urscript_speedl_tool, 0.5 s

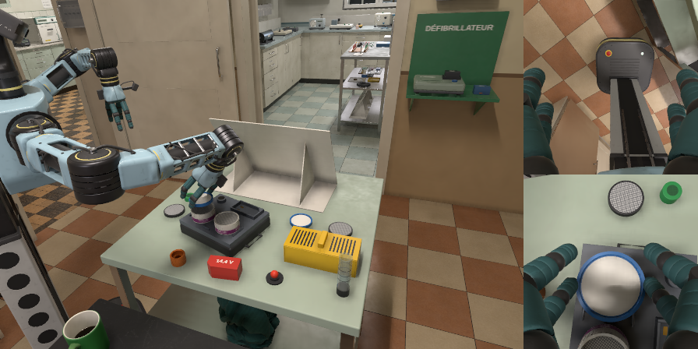R -214 500 840, -50 82 29, 51 0 86, 58, tips 18 -37 131, 19 37 131, -19 40 131, -19 -40 131. L -535 384 1175, 0 100 0, 58 0 -82, 112, tips 19 66 131, 19 -66 131, -19 -66 131, -19 66 131. Base. Camera 632, -2 47 88, 100 5 0

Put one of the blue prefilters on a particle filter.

speedl(in_tool([-0.024, 0.002, 0.037, -0.01, 0.02, -0.01]), a=5) # right
rq_move(122) # right
set_thumb([0.000, 0.000, 0.000]) # right
set_index([0.000, 0.000, 0.000]) # right
set_middle([0.000, -0.004, 0.000]) # right
set_ring([0.000, 0.007, -0.002]) # right
speedl(in_tool([0.000, 0.000, 0.000, 0.00, 0.00, 0.00]), a=5) # left
rq_move(0) # left
set_thumb([0.000, 0.000, 0.000]) # left
set_index([0.000, 0.000, 0.000]) # left
set_middle([0.000, 0.000, 0.000]) # left
set_ring([0.000, 0.000, 0.000]) # left
set_base([0.000, 0.000, 0.000])
